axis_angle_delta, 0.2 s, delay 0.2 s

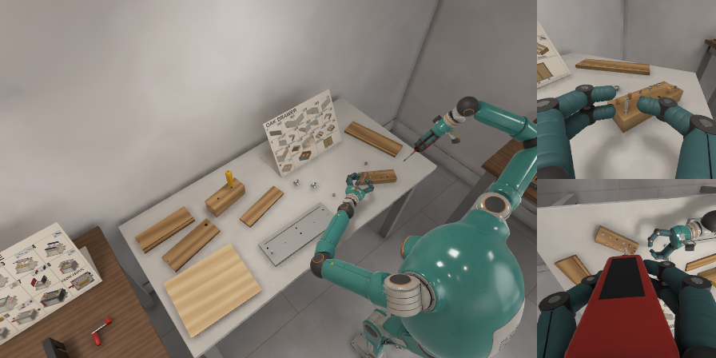R 421 -328 336, 27 22 -94, -3 97 22, 35, tips 0 -27 145, 12 24 146, -12 25 146. L 550 -179 92, 39 -91 -11, -92 -40 -1, 22, tips 0 20 130, 12 -19 131, -12 -19 131. Base. Camera 28 759 1403, 48 -35 -80, -61 -80 -2

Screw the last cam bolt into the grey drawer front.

right position: 0.3 0.1 -0.2; rotation: -0.07 0.61 -0.79 1.0; gripper: 2.0; thumb: 0.0 4.3 -2.3; index: 0.0 -3.6 -1.9; middle: 0.0 -3.5 -1.5
left position: -0.2 0.5 0.5; rotation: 0.87 0.26 -0.42 0.3; gripper: 2.2; thumb: 0.0 0.0 0.0; index: 0.0 0.1 0.0; middle: 0.0 0.1 0.0
base: 0.0 0.0 0.0
